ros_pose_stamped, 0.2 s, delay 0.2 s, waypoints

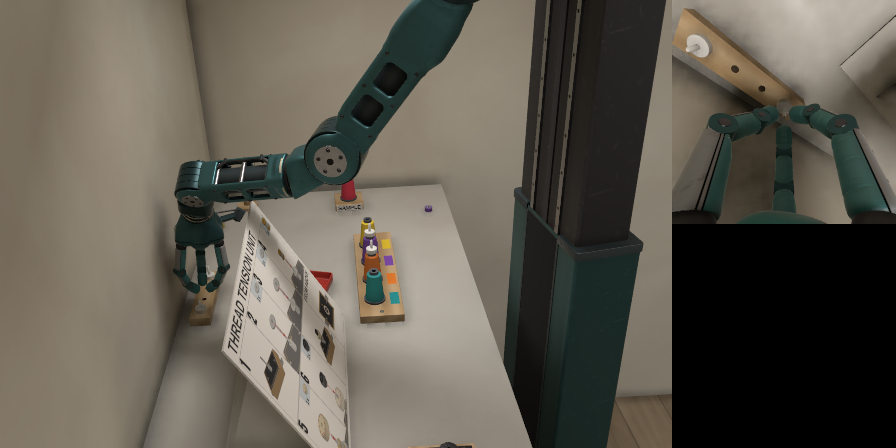R 505 -241 76, 9 6 -99, -3 100 6, 14, tips 0 -15 153, 13 8 153, -13 8 153. Base. Camera 426 949 822, -14 -87 -48, -98 19 -6
pose: {position: {x: 0.5054, y: -0.2413, z: 0.0762}, orientation: {x: -0.012, y: 0.998, z: 0.032, w: 0.043}}
gripper: {position: 0.0143}
thumb: {thumb_x: 0.0000, thumb_y: -0.0154, thumb_z: 0.1528}
index: {index_x: 0.0133, index_y: 0.0077, index_z: 0.1529}
middle: {middle_x: -0.0135, middle_y: 0.0078, middle_z: 0.1528}
base: {forward: 0.0000, left: 0.0000, turn_left: 0.000}

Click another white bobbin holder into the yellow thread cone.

pose: {position: {x: 0.5132, y: -0.2359, z: 0.0571}, orientation: {x: -0.011, y: 0.999, z: 0.029, w: 0.040}}
gripper: {position: 0.0155}
thumb: {thumb_x: 0.0000, thumb_y: -0.0153, thumb_z: 0.1528}
index: {index_x: 0.0137, index_y: 0.0078, index_z: 0.1528}
middle: {middle_x: -0.0138, middle_y: 0.0079, middle_z: 0.1520}
base: {forward: 0.0001, left: 0.0000, turn_left: 0.000}
